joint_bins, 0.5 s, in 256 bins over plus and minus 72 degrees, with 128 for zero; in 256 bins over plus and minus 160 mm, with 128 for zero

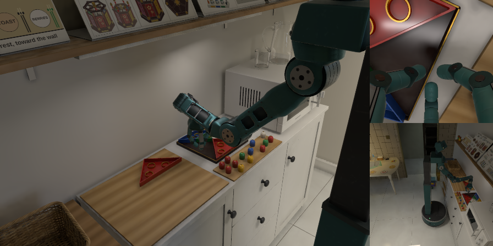R joints -7 35 68 -44 -105 -96, 562 -25 860, -2 -5 -100, -1 100 -5, 18, tips 0 -17 152, 15 9 152, -15 8 153. Torso joints 683. Base. Camera -306 685 1568, 71 -52 -47, -60 -80 -4

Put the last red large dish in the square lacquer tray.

111 115 154 140 154 80 32 128 128 128 128 128 128 128 128 128 128 128 128 128
